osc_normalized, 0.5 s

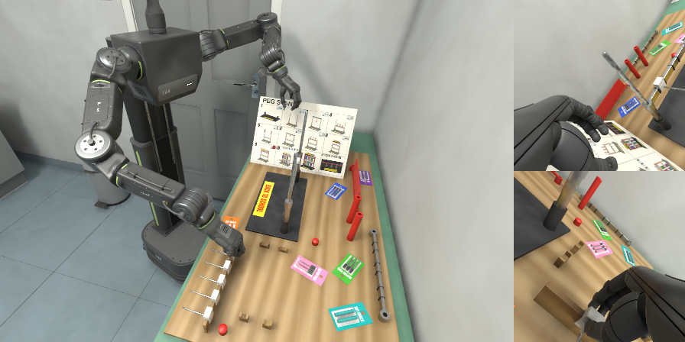R 635 -314 66, 3 1 -100, 94 34 3, 10, tips 13 28 104, 20 50 105, 5 51 105, -8 34 50, -18 33 45. L 498 225 294, 5 2 -100, -100 -1 -5, 26, tips 12 -20 104, 20 -58 105, 5 -59 105, -9 -34 55, -18 -33 50. Base. Camera 931 -664 706, -43 67 -60, 83 56 4

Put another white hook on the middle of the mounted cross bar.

[-0.004, 0.051, 0.223, 0.007, -0.011, -0.013, 1.00, 0.000, 0.000, 0.000, 0.000, 0.000, 0.000, 0.000, 0.000, 0.000, 0.000, 0.006, -0.010, -0.001, 0.005, -0.010, 0.000, 0.000, 0.000, 0.000, 0.000, 0.000, 0.36, 0.000, 0.000, 0.000, 0.000, 0.000, 0.000, 0.000, 0.000, 0.000, 0.000, 0.000, 0.000, 0.000, 0.000, 0.000, 0.000, 0.000, 0.000]
